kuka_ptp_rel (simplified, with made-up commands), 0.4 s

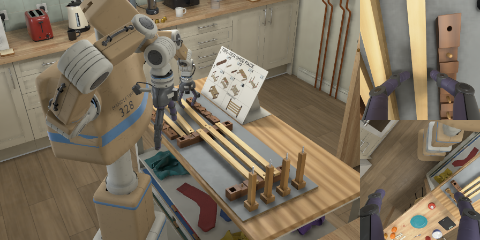R joints 145 28 -101 116 -83 51 86, 284 -199 526, 0 0 -100, 0 100 0, 126, tips 0 -74 146, 0 74 147. L joints 16 77 -98 42 -10 36 -53, 63 738 53, -1 -1 -100, 75 66 -1, 37, tips 0 27 146, 0 -26 147. Torso joints 745. Base. Camera 629 -1106 1161, -27 80 -53, 96 29 -5

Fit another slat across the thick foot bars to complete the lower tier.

L: PTP_REL {A1 -1.40, A2 -3.06, A3 0.30, A4 -4.30, A5 1.10, A6 1.34, A7 0.81}
